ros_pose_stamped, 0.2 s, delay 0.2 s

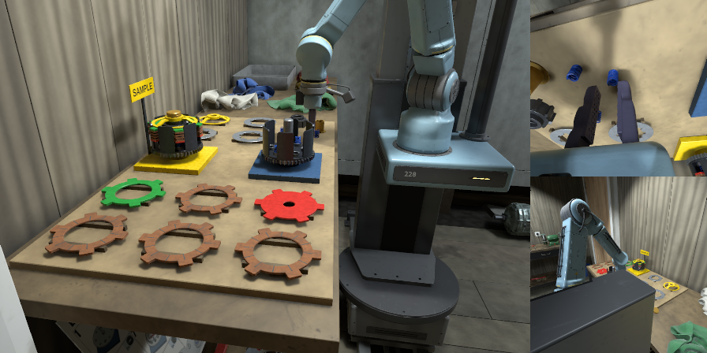R 227 -324 59, -1 0 -100, 100 0 -1, 22. Base. Camera 1194 -283 343, -90 -15 -41, -17 99 0
pose: {position: {x: 0.2269, y: -0.3241, z: 0.0595}, orientation: {x: -0.706, y: -0.708, z: 0.000, w: 0.004}}
gripper: {position: 0.0216}
base: {forward: 0.0000, left: 0.0000, turn_left: 0.000}

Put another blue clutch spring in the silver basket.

pose: {position: {x: 0.2262, y: -0.3238, z: 0.0351}, orientation: {x: -0.706, y: -0.709, z: 0.000, w: 0.003}}
